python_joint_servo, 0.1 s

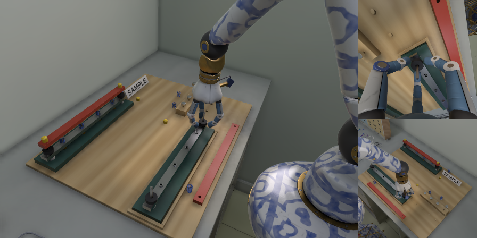R joints 15 25 -7 117 5 38 -146, 435 -143 68, 0 0 -100, -51 86 0, 34, tips 0 -25 146, 22 13 147, -22 13 147. Torso joints 544. Base. Camera 246 485 564, 32 -73 -61, -89 -44 6
arm.servo_j([0.264, 0.442, -0.120, 2.046, 0.089, 0.661, -2.553])
arm.gripper.move(0.034)
arm.move_thumb(0.000, -0.025, 0.146)
arm.move_index(0.022, 0.013, 0.147)
arm.move_middle(-0.022, 0.013, 0.147)
torso.move(0.544)
base.move(0.000, 0.000, 0.000)

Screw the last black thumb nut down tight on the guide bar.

arm.servo_j([0.264, 0.440, -0.119, 2.046, 0.083, 0.664, -2.564])
arm.move_index(0.022, 0.012, 0.147)
